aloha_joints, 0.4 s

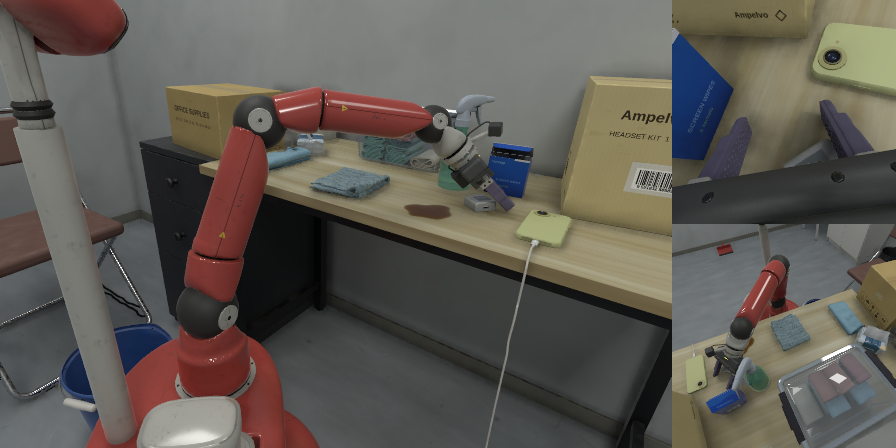R joints 39 20 -50 84 -5 37 27, 129 -625 769, -19 -72 -67, -97 26 0, 70. Torso joints 141. Camera -624 -144 1062, 90 -14 -41, -15 -99 2
[0.685, 0.342, -0.867, 1.473, -0.082, 0.654, 0.463, 0.64, 0.141]

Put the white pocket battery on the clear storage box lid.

[0.861, 0.223, -0.679, 1.538, 0.086, 0.591, 0.069, 0.64, 0.141]
